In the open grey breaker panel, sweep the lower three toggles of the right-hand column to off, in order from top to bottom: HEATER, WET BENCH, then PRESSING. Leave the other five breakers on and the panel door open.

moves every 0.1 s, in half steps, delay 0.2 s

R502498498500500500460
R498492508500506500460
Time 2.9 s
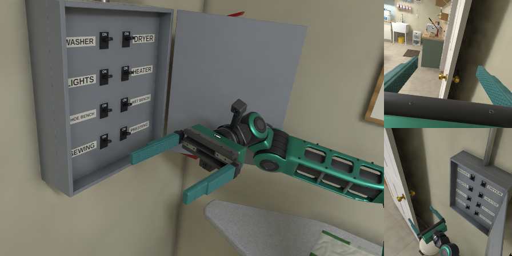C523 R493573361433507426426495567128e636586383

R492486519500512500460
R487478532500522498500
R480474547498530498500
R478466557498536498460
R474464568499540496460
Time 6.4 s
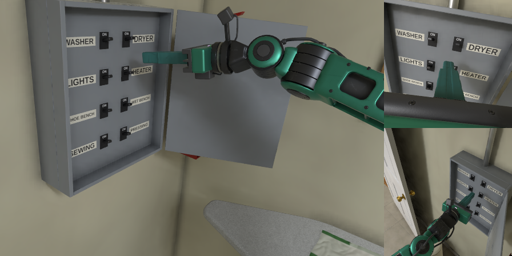C523 R476536431410517540540500592000e620539334

R461510531
R467512522500502500500
R481520514
R492528509
R499538504
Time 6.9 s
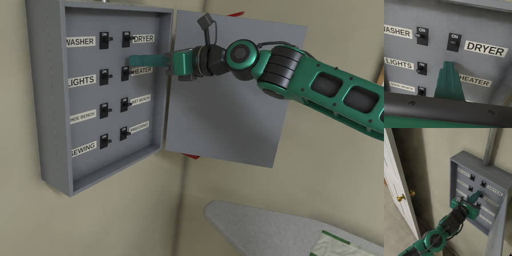C523 R466541439410518540540500591000e613541344

R507532493
R517528489
R526516485e496502507
R533520480e502500500
R528538483e502506511
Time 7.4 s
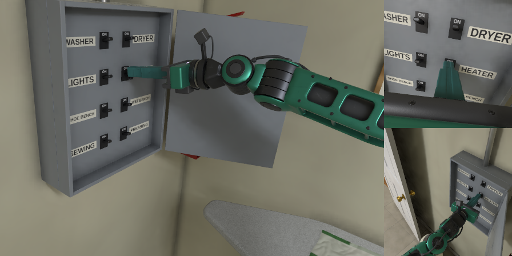C523 R466548439410516540541500591000e614542346

R514546493e494512529
R489558506e477518552
R474560517e465526570
R476556516e468526567
R491548506e477522554
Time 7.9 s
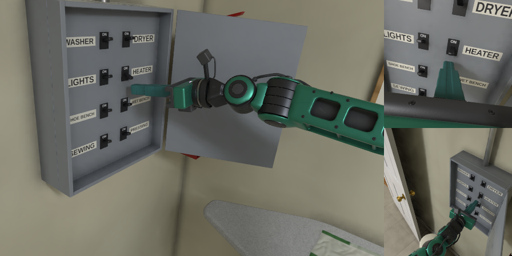C523 R468560438410517540541500591000e617543345

R507532495e486516536
R514530491
R523518486
R533520480
R528538485
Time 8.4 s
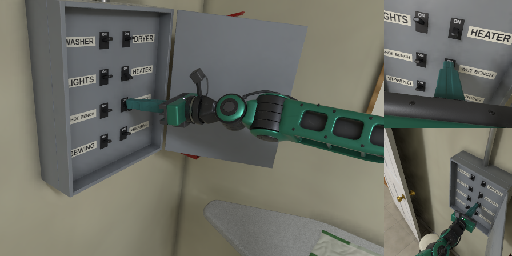C523 R466569439410516540541500591000e617546351

R514546493
R490558508
R474558517e462534578
R474556517e461532572
R489548506
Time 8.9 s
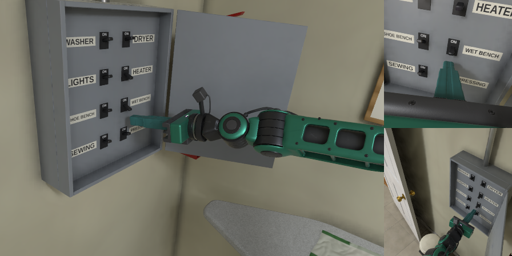C523 R468581438410517540541500591000e620548352

R509532498
R516526491
R528512483
R540512476498500498540
R556500467498500498540
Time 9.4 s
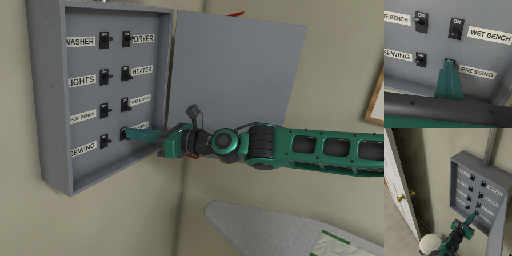C523 R466590439410516540541500591000e619552359

R564476458500500500540e521484459
R573456454500500500540e522476441
R573440454500498500540e524476433
R570430457500498500540e521482437
R561428462500500500540e517486446
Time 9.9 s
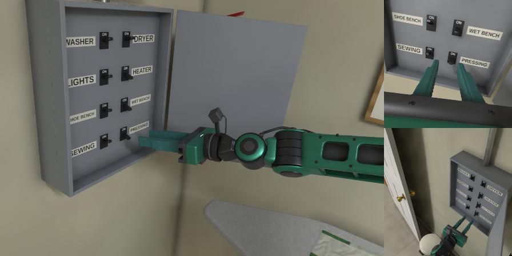C523 R481587430410517540541500591054e627547345

R547436469500500500540e509492465
R535446477500500502530e502494482
R521462486
R514472491
R507486495
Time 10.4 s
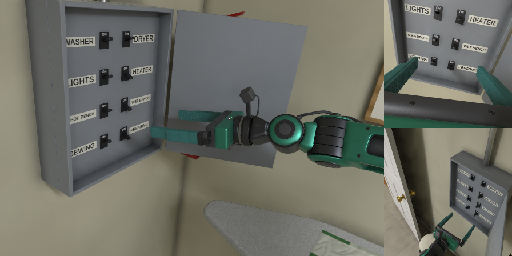C523 R493572422410517540541500591128e636543326

hold
hold
hold
hold
hold
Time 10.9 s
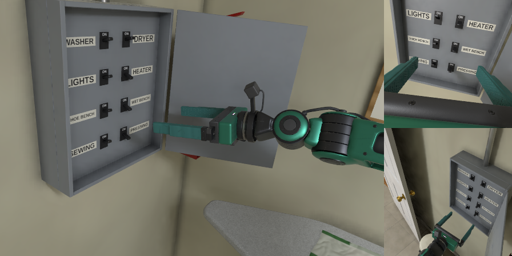C523 R494569422410517540541500591128e637543324

hold
hold
hold
hold
hold
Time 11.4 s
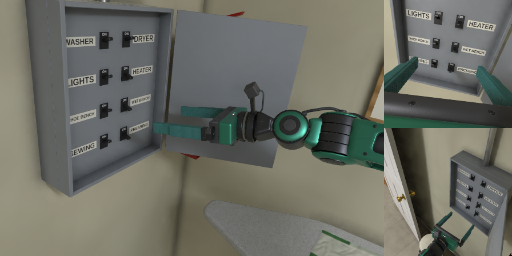C523 R494569422410517540541500591128e637543324

hold
hold
hold
hold
hold
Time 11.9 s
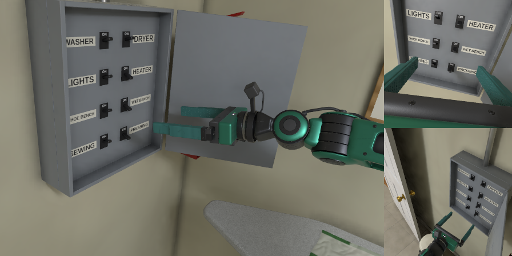C523 R494569422410517540541500591128e637543324

hold
hold
hold
hold
hold
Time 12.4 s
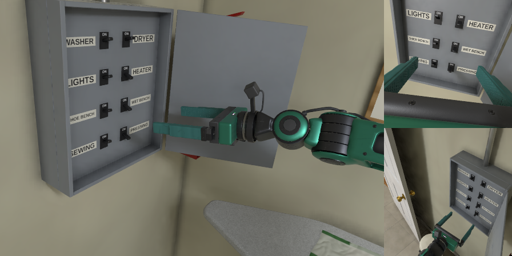C523 R494569422410517540541500591128e637543324

done
